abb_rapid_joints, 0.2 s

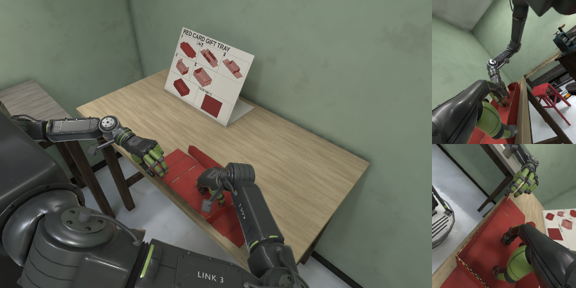R joints 50 55 -69 108 -96 51 134, 415 -148 837, 14 -1 -99, 7 100 0, 53, tips 15 12 124, 23 79 124, 6 82 125, -10 40 66, -22 39 60. L joints 22 45 -47 110 116 -41 -75, 350 27 881, 5 -64 -76, -4 76 -65, 66, tips 15 -6 125, 24 -87 125, 6 -87 125, -10 -40 66, -21 -39 60. Torso joints 429. Base. Camera 36 -467 1538, 56 45 -69, 62 -78 0
T_ROB_R: MoveAbsJ [50.3,54.5,-69.4,108.3,-95.6,51.2,134.4], vmax, fine, tool0;
T_ROB_R: g_MoveTo 53.1;
T_ROB_R: Set_thumb [15.1,12.3,123.9];
T_ROB_R: Set_index [23.4,78.8,124.5];
T_ROB_R: Set_middle [6.0,81.9,125.0];
T_ROB_R: Set_ring [-9.6,40.3,66.1];
T_ROB_R: Set_little [-21.6,39.0,59.8];
T_ROB_L: MoveAbsJ [21.8,45.5,-47.2,109.9,116.2,-41.1,-75.4], vmax, fine, tool0;
T_ROB_L: g_MoveTo 65.6;
T_ROB_L: Set_thumb [14.9,-6.5,124.7];
T_ROB_L: Set_index [23.9,-86.9,125.4];
T_ROB_L: Set_middle [6.1,-87.3,125.4];
T_ROB_L: Set_ring [-9.7,-40.1,65.9];
T_ROB_L: Set_little [-21.2,-39.1,59.7];
Set_torso [429.4];
Set_base [0.0,0.0,0.0];

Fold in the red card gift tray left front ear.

T_ROB_R: MoveAbsJ [50.0,54.1,-70.2,107.7,-97.2,51.4,134.9], vmax, fine, tool0;
T_ROB_R: g_MoveTo 55.2;
T_ROB_R: Set_thumb [15.2,12.2,123.9];
T_ROB_R: Set_index [24.0,83.0,125.5];
T_ROB_R: Set_middle [5.9,82.0,125.0];
T_ROB_R: Set_ring [-9.6,40.3,66.2];
T_ROB_R: Set_little [-21.4,39.0,59.9];
T_ROB_L: MoveAbsJ [28.2,40.1,-50.0,103.2,114.9,-42.4,-73.3], vmax, fine, tool0;
T_ROB_L: g_MoveTo 65.9;
T_ROB_L: Set_thumb [14.8,-6.3,124.7];
T_ROB_L: Set_index [23.9,-86.7,125.4];
T_ROB_L: Set_middle [5.9,-87.0,125.3];
T_ROB_L: Set_ring [-9.8,-40.1,65.1];
T_ROB_L: Set_little [-21.0,-39.3,59.7];
Set_base [0.0,-0.1,0.0];
